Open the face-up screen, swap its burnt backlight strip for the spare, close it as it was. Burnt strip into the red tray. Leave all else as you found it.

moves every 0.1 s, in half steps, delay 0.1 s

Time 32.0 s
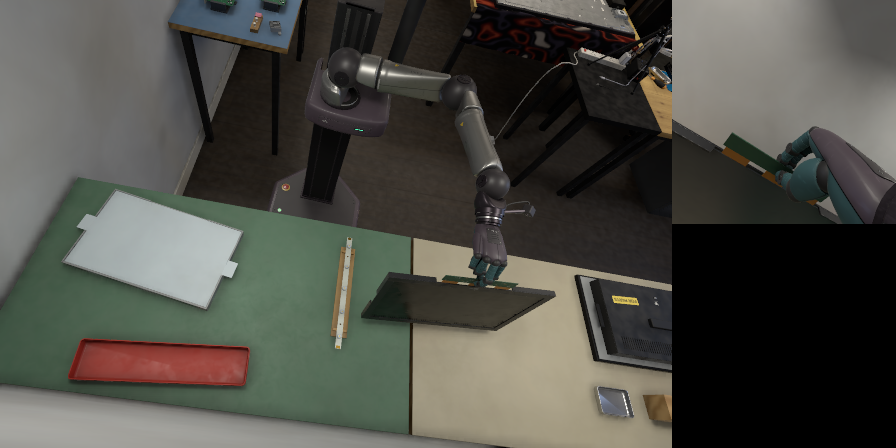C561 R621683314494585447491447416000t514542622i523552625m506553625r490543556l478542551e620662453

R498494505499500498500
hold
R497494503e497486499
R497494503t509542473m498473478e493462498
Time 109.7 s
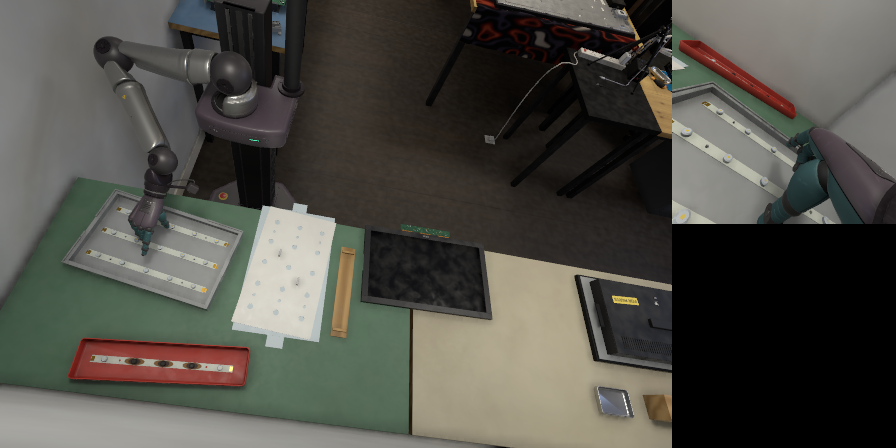C561 R405751357493596474474473407071t516489623i515605624m506544574r491540566l479539560e369687471

R545486489500498500500t499511501i499484501
R575482485498488501500t500515501i500484501
R597482486498478501500t500512500i500488500
R603486492498464501500t500511500i500488500
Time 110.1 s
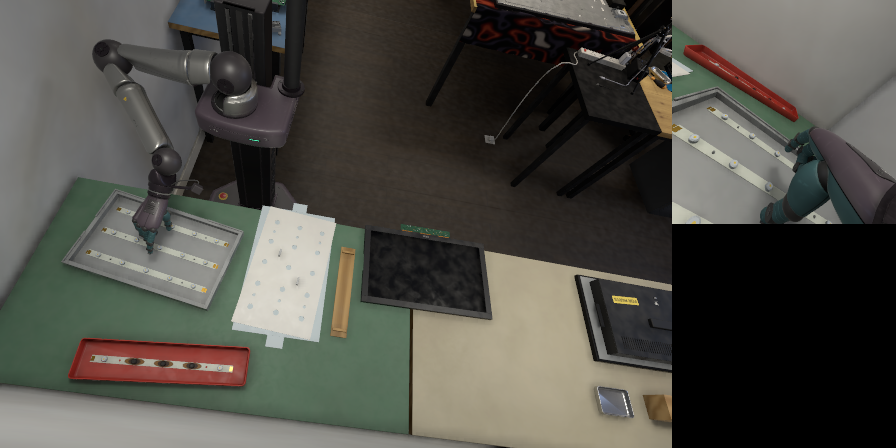C561 R410750356493596473475473407054t515499625i515591625m506544574r491540566l479539560e369688468

R599492498497456499500t500512500i500487500
R594496504499450498500t500513500i500488500e498494482
R590498505497448499500t500511500i500488500e501510491
R589498506497448499500t500509500i500488500e501520496
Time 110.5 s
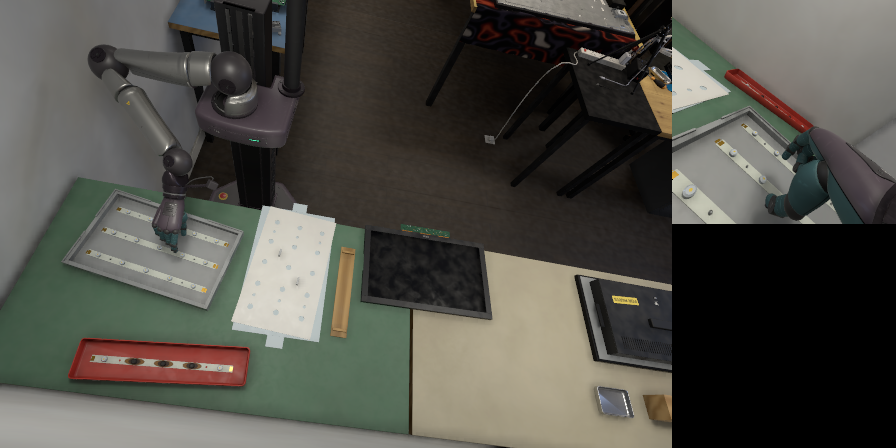C561 R425748355499596472494472404032t515513625i515577625m506544574r491540566l479539560e368687462

R589498506497446499500t500509500i500495500e502520489
R589498506497446499500t500509500i500495500e499506477
R588498504497446497500t500501499i500496499e498496465
R588498504497448497500t500506498i501488497m500500498r499500498l500500498e495470447
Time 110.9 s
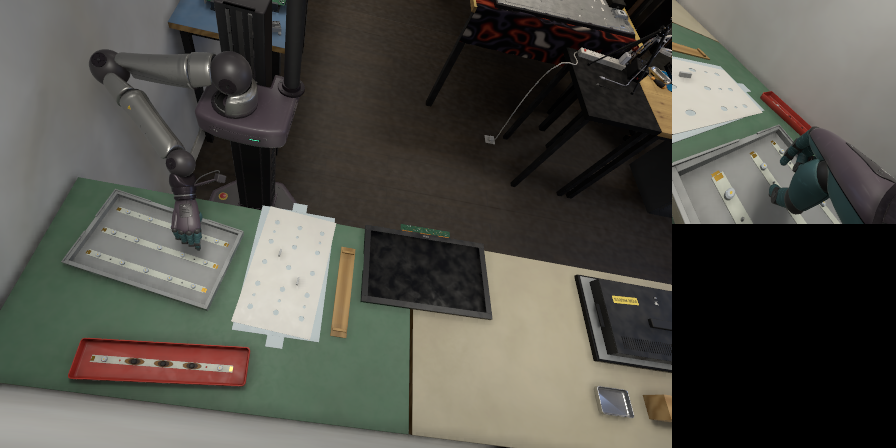C561 R439748356507596472521471407016t515524625i515568625m507544574r491540566l479539560e368689460

R588498504497448497500t500502499i500497499m499500500r499500500l501500500e495450430
R588498504497448499500t501510499i501494499m500500499r500500499l500500499e496430415
R588500504497446499500t501514497i501491497m500500497r500500497l501500498
R588500504497446499500t499500501i499504501m500500501r500500501l500500501
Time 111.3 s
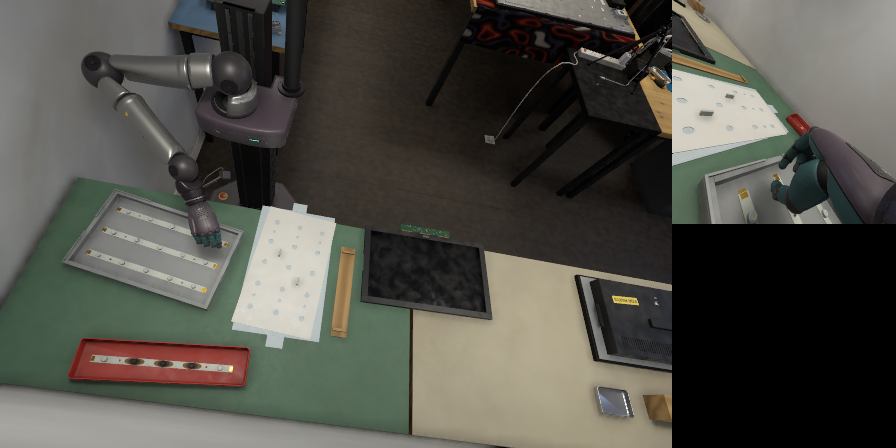C561 R452748356516595474545469416008t515529623i516560624m506543573r490540565l479539559e368684451

R588500504497446499500t499495502
R588498504497448499500m500500502r500500502l500500502
R588498504497448499500m500500501r500500501
R588498504499448498500
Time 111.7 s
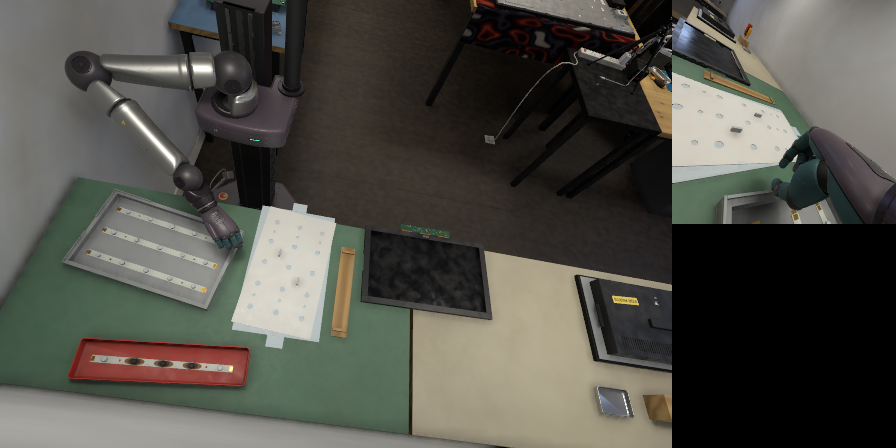C561 R466748357523595478567468433009t515530624i515563625m506544574r490540566l479539560e370670433

R588498504497446499500
R590496503497446499500
R588496504497448499500e600422384
R582496504499452498500e599438399
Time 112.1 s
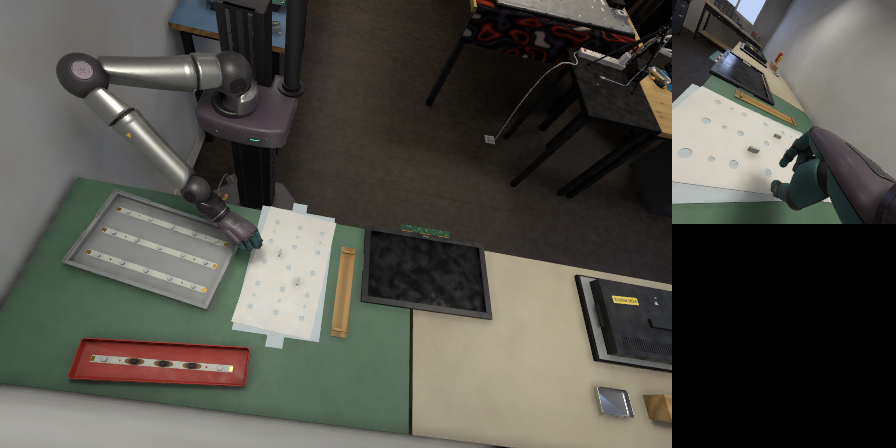C561 R479748357529595484583467454010t515529625i515564625m506544574r490540566l479539560e381655413

R573498505499456498500e591454414
R558498503499464498500e577466434
R544498504499474498500
R526500502500484500500
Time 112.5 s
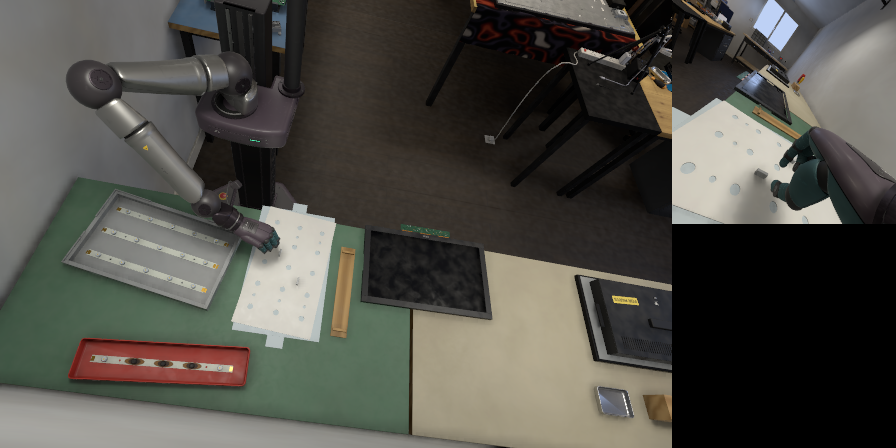C561 R491748358532594491591466475010t515529625i515564625m506544574r490540566l479539560e395646398

R513498502
hold
hold
hold
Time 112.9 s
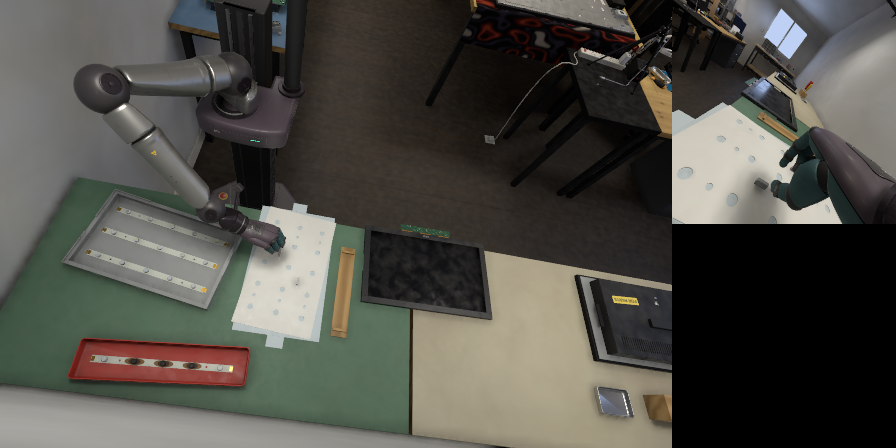C561 R495748358533594494592466481010t515529625i515564625m506544574r490540566l479539560e400645395

R506514500500500506500
R513532500501500515500
R520552497504500524500
R522564497505500528500
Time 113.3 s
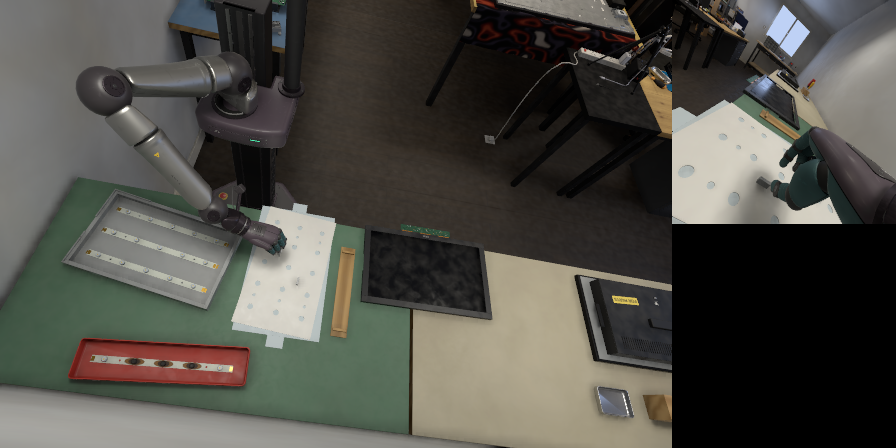C561 R495751358529595494594470481010t515529625i515564625m506544574r490540566l479539560e402645393

R518564496504500524500
R513554500t500507500i500497501
R504536501
R499520503498500501500t500507499i500496500
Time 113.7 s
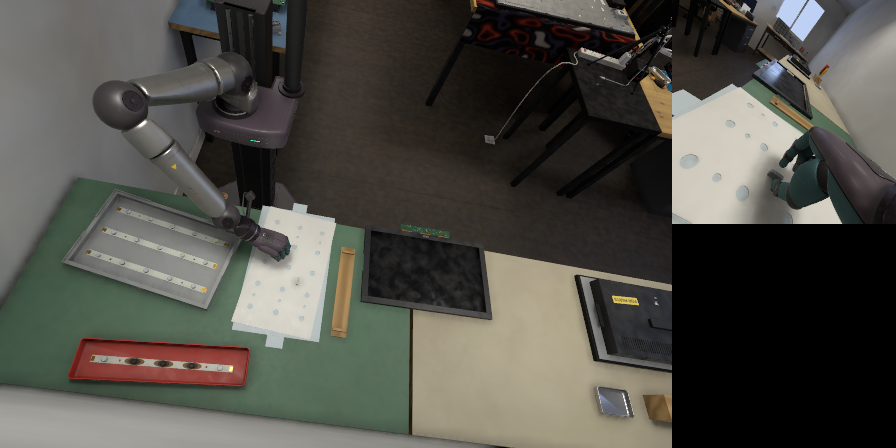C561 R498760357518598496596481481007t515531625i515563626m506543574r490540566l479539560e411646386

R495510504498500494500t500506500i501493500
R493510504498500488500t500505500i501493500
R493510504496500482500i501494500
R491512503495500479500t500504500i500498499
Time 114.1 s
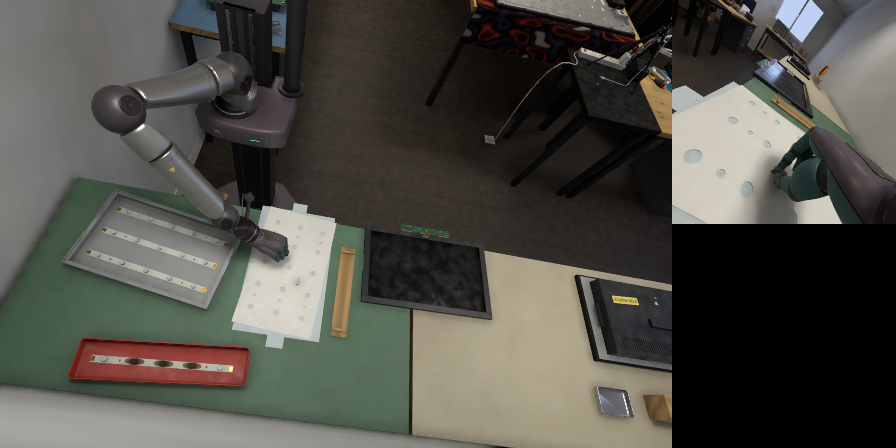C561 R497761357521598496596479481000t515540624i516559627m506543574r490540566l479539560e409649386

R491514503495500479500t501508497i502485495
R491516503495500479500t504526486i507464481m500500497r500501498l500501498
R492516503496500482500t507540472i512449463r500500497l501500497
R492514503497500484500t508542468i514446456m500500497
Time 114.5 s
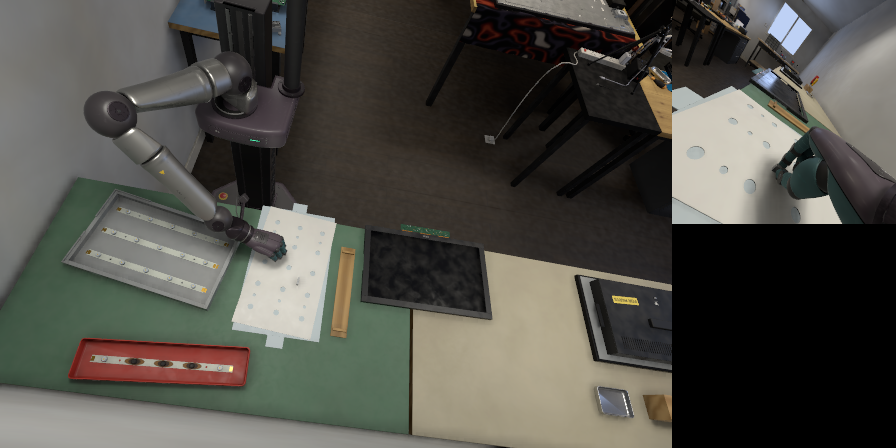C561 R497762357532595494593468482000t515545622i516559627m506544573r490540565l479539559e401657389

Rt508540470m500500497r500500497l501501497
Rt508537472i514444455m500500497r500500497l501500497
Rt507534475i515442454m500500497
Rt507533476m500500497r500500497l500500498
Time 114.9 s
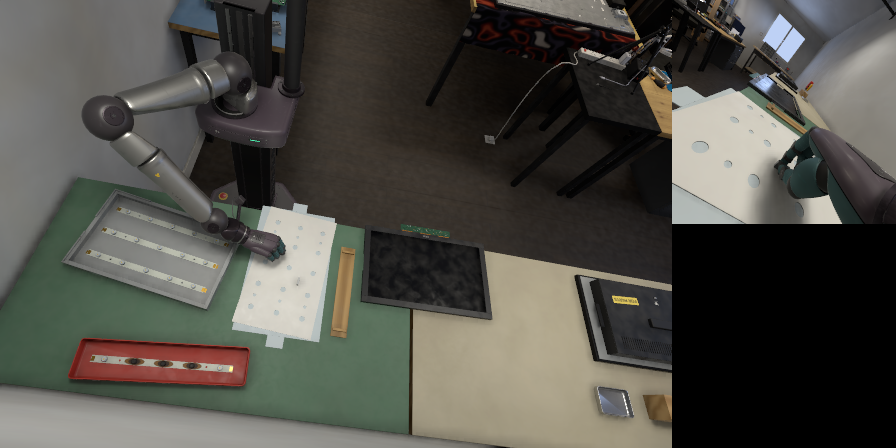C561 R496763358537593493591462482000t515551619i515563626m506544569r490540561l479540555e397662391

hold
Rm500500497r500501497l500500498
Re505496496
R501504502t507532477i515441454m500500497l500501498e517486488
Re528472482
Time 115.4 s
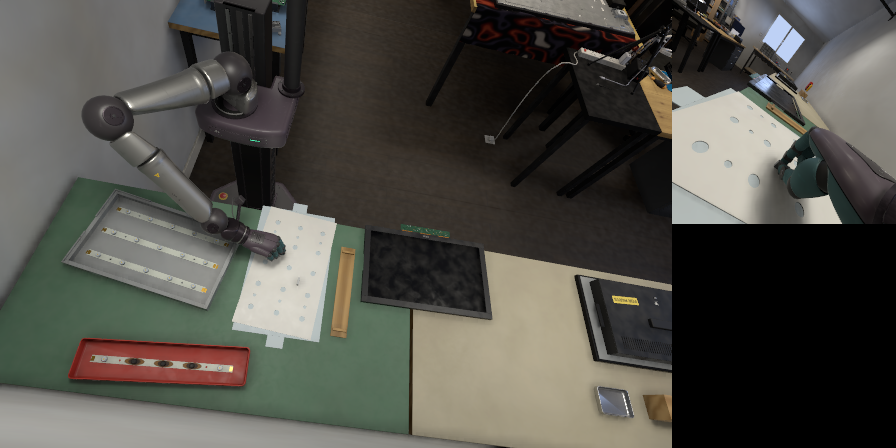C561 R496763358537592493591462482000t515551619i515563626m507544565r490541558l479539553e397663391

Rm500501498r499501499e540462476
Re548458473
Re557452470
R501500502497500499500t506531478i515440453r500501499l500501499e545466476
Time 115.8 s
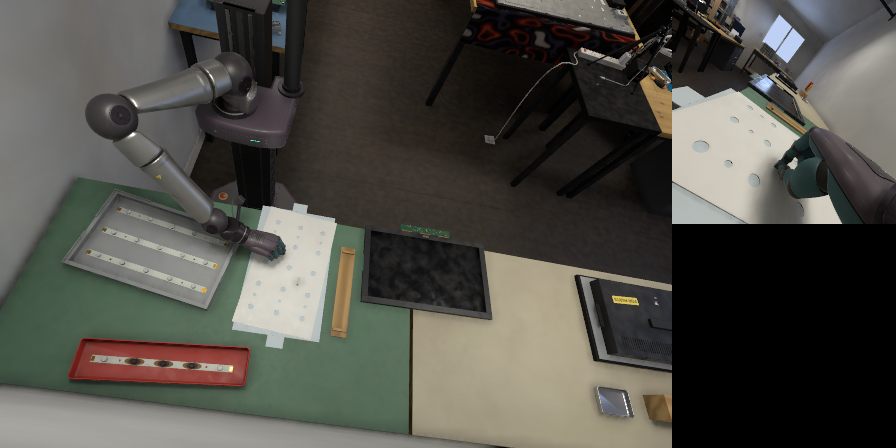C561 R496763358537592493591462482000t515551619i515564626m507545563r490541557l478541552e402658388

R499496503493500492500e516488490
R495486504489502485500
R492476503485502480500
R491452503485502480500
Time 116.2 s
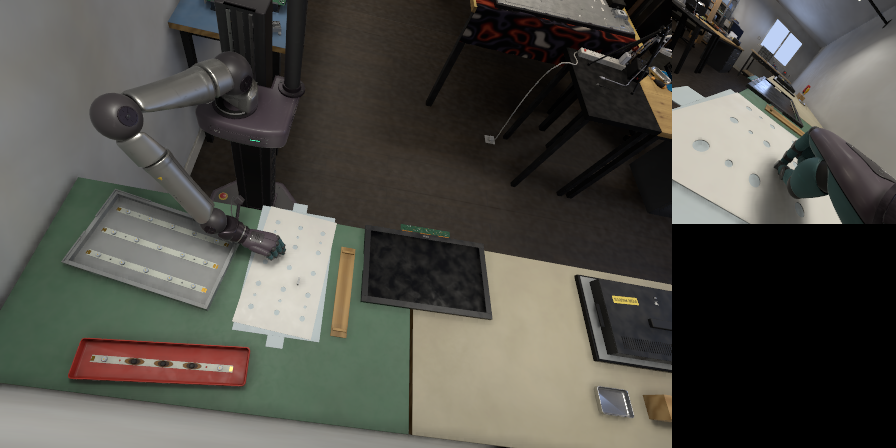C561 R496763358541591490589458483000t515551620i515563626m507545563r490542556l478542551e406655386

R487418505
R470410506493510492500
R450428509497526497500t506530479r500501500e437458576
R429460514499542498500e405502600
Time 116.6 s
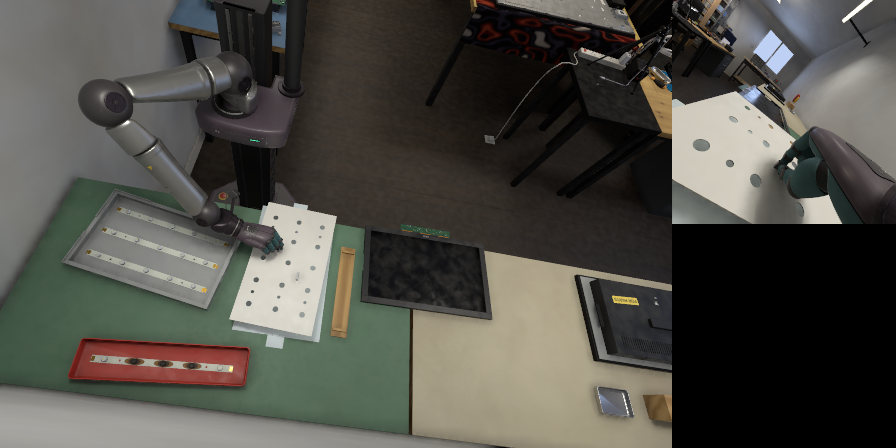C561 R494752358547587483585450484000t515551620i515563626m507545563r490542556l478542551e400651392

R416484514499550498500e383542620
R410494516499554498500e383562633
R412498515500556500500
R412498515500556500500
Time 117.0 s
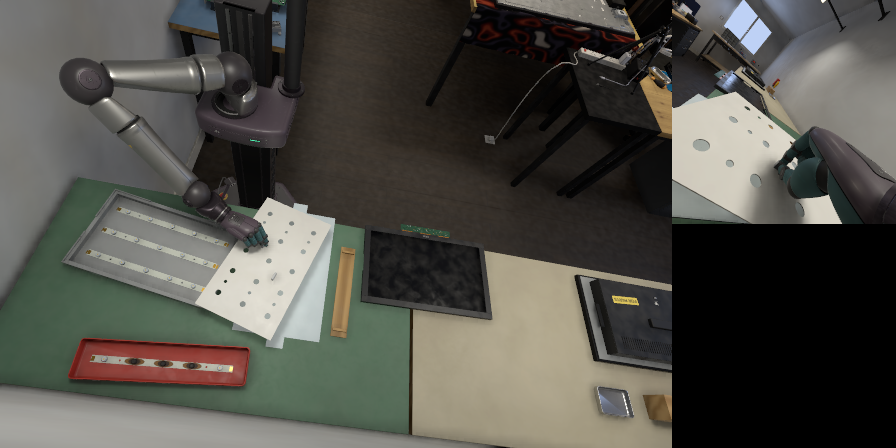C561 R481749359542586471578450463000t515551620i515563626m507545563r490543556l478542551e385653408

R415498516500554500500
R414498515500554500500t506530480i515441452
R412502513500556500500
R411502511500558500500
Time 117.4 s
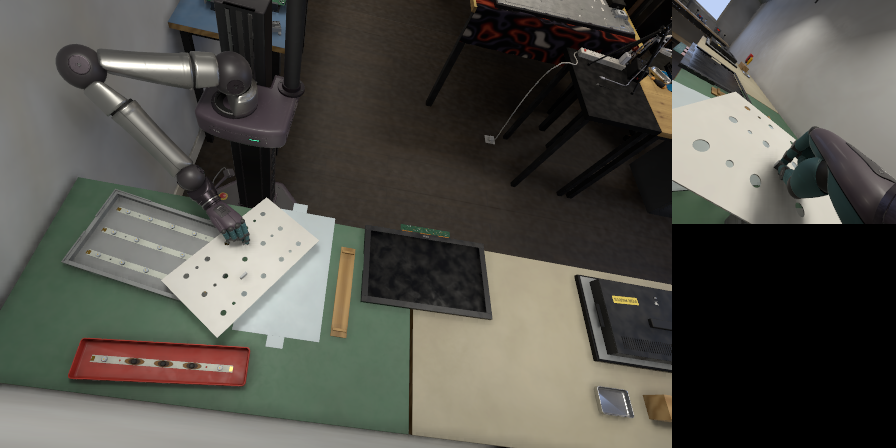C561 R468748360533586461564449442000t515551620i515563626m507545563r490543556l478542551e374660426

R409502512501558502500
R410502514501558502500
R412502513501556502500
R412502513499556503500e492500532
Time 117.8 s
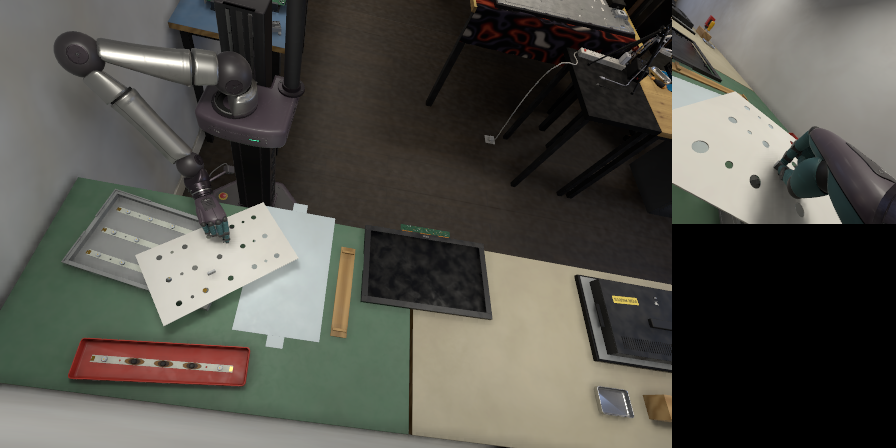C561 R453749361520586453543449425000t514551620i515563626m507545563r490543556l478542551e373656431

R413500513499556503500e490506533
R413500511501558502500t506529480i515441451e489512531
R413500511500558500500e490514527
R413500511500558500500e491518524
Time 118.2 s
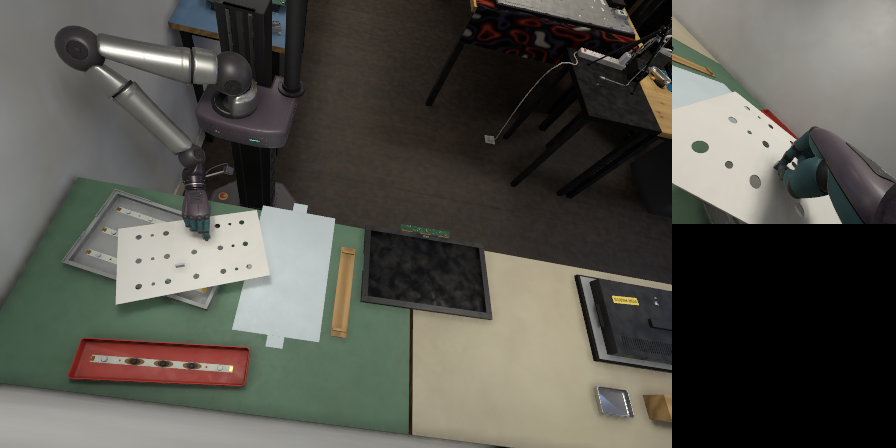C561 R439749363505586450520450416000t514550620i515563626m507545563r490543556l478542551e372656436

R413500511500556500500e494520521
R417502509501554502500e493522517
R423506509501550502500e493528515
R437516507501542502500t506529481
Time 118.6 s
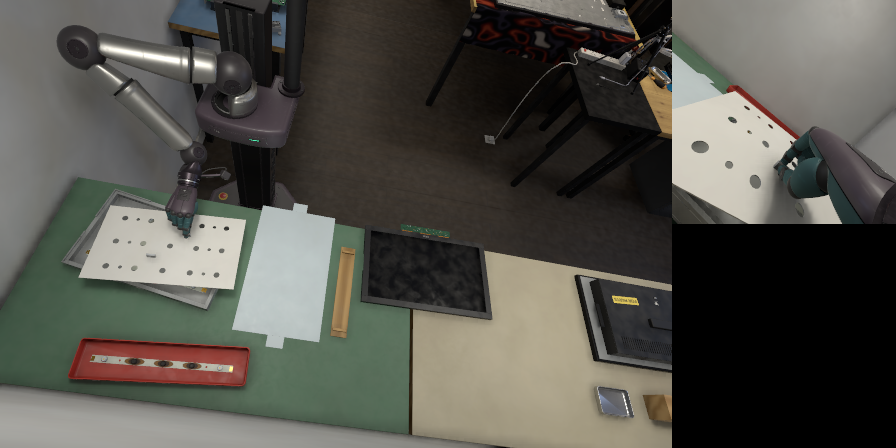C561 R426749364491586450494450414000t515550620i515563626m507545563r490543556l478542551e370658440

R458528506498528501500
R476532504498516501500
hold
R499512503501504502500
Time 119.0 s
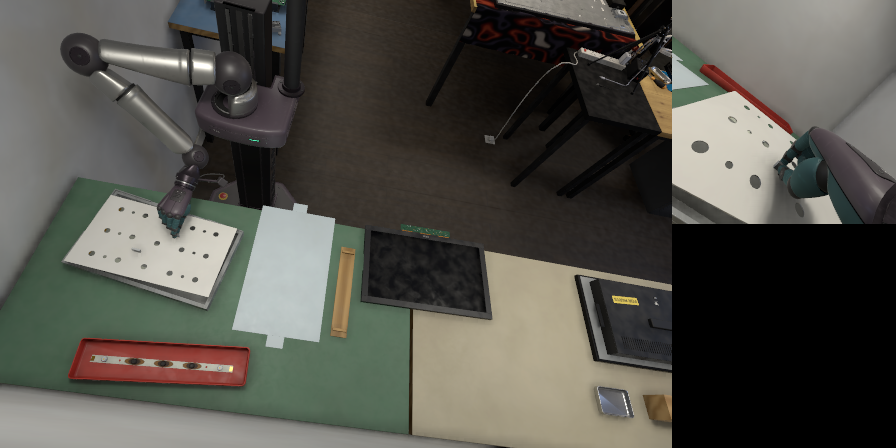C561 R418753365483586452481450416000t515550620i515563626m507545563r490543556l478542551e369664441

hold
hold
hold
hold
